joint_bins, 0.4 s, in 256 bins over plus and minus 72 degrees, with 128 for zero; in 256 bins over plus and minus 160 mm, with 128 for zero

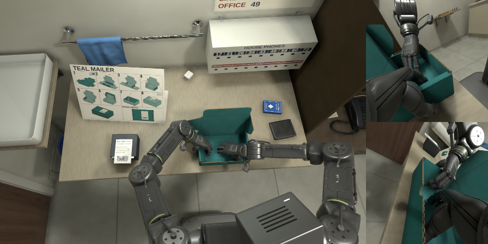R joints 66 35 -112 98 43 -28 30, 440 -51 818, -1 -4 -100, 51 86 -4, 81, tips 13 -11 103, 18 89 104, 3 90 105, -11 90 102, -23 87 86. L joints 49 24 -73 61 102 -70 -64, 457 74 824, -36 0 -93, 2 100 -1, 40, tips 13 -12 104, 19 -65 105, 3 -63 105, -14 -63 101, -26 -75 92. Torso joints 816. Base. Camera 110 182 2052, 39 -2 -92, -7 -100 -1

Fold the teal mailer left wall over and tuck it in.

128 128 128 128 128 128 128 255 128 128 128 128 128 128 128 128 128 128 128 128 128 128 128 128 128 128 128 128 128 128 211 128 132 128 127 122 128 128 120 128 130 121 128 129 121 125 128 128 128 128
